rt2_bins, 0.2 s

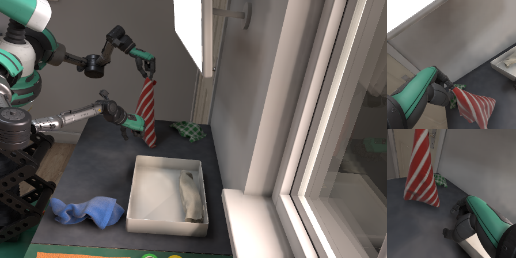R 534 -97 107, 3 33 -94, 91 37 16, 28, tips 15 17 124, 15 76 126, 7 44 74, -10 40 66, -21 39 59. L 567 104 276, 26 -15 -95, -96 6 -27, 0, tips 9 -43 122, 18 -50 124, 7 -45 63, -10 -43 56, -22 -42 51. Base. Camera 619 -1410 808, 10 89 -44, 99 -4 13

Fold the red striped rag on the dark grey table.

0 128 128 128 128 128 128 180 128 128 128 128 128 128 128 128 128 128 128 128 128 128 128 125 129 139 130 120 112 255 128 128 128 128 128 128 128 128 128 128 128 128 128 128 128 128 128 128
